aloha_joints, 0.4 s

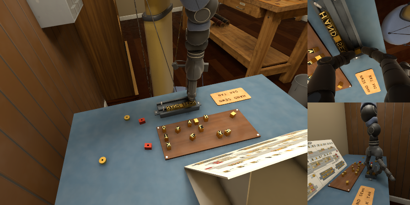R joints -12 103 -53 125 -26 -20 9, 252 -617 48, 0 0 -100, -15 99 0, 69, tips 0 -21 174, 15 16 177, -15 125 156. Torso joints 884. Base. Camera 353 -1179 528, -34 65 -68, 92 38 -10
[-0.212, 1.790, -0.917, 2.186, -0.456, -0.346, 0.159, 0.45, 0.000, -0.021, 0.174, 0.015, 0.016, 0.177, -0.015, 0.125, 0.156, 0.884, 0.000, 0.000, 0.000]

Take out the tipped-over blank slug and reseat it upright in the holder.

[-0.212, 1.789, -0.916, 2.180, -0.457, -0.340, 0.156, 0.57, 0.000, -0.033, 0.181, 0.015, 0.021, 0.179, -0.015, 0.127, 0.155, 0.884, 0.000, 0.000, 0.000]
